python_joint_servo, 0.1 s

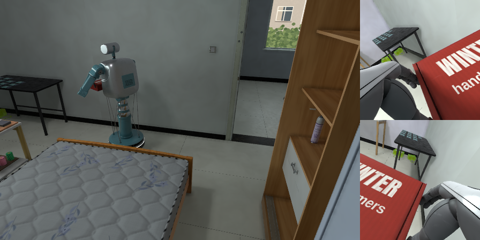R joints 16 20 -18 139 20 -95 42, 418 -134 231, 1 33 -94, 100 -2 0, 77, tips 12 2 125, 19 93 125, 4 95 126. L joints 29 33 -39 140 17 -96 68, 409 117 229, 3 -30 -95, -99 -11 0, 78, tips 12 -2 124, 19 -94 126, 4 -95 125. Torso joints 283. Base. Camera -2123 1720 1118, 53 -73 -44, -81 -59 1
right.servo_j([0.283, 0.352, -0.312, 2.417, 0.355, -1.665, 0.742])
right.gripper.move(0.077)
right.move_thumb(0.012, 0.002, 0.125)
right.move_index(0.019, 0.093, 0.125)
right.move_middle(0.004, 0.095, 0.126)
left.servo_j([0.498, 0.580, -0.688, 2.446, 0.305, -1.671, 1.188])
left.gripper.move(0.078)
left.move_thumb(0.012, -0.002, 0.124)
left.move_index(0.019, -0.094, 0.126)
left.move_middle(0.004, -0.095, 0.125)
torso.move(0.283)
base.move(0.000, 0.000, 0.000)

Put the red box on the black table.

right.servo_j([0.282, 0.350, -0.314, 2.421, 0.356, -1.663, 0.743])
right.gripper.move(0.081)
right.move_thumb(0.015, -0.001, 0.124)
right.move_index(0.021, 0.095, 0.125)
left.servo_j([0.498, 0.578, -0.689, 2.450, 0.305, -1.669, 1.189])
left.gripper.move(0.081)
left.move_thumb(0.015, 0.001, 0.125)
left.move_index(0.021, -0.095, 0.126)
base.move(0.015, 0.006, 0.001)
